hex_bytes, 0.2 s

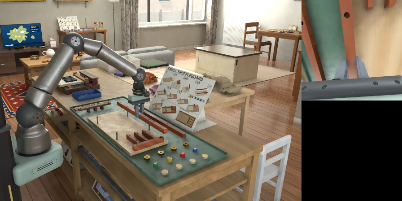R -61 614 1481, 0 100 0, -82 0 -57, 19. Base. Camera 693, 0 34 94, 100 0 0

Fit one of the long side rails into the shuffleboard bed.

8048008D0800800800FFF800800800
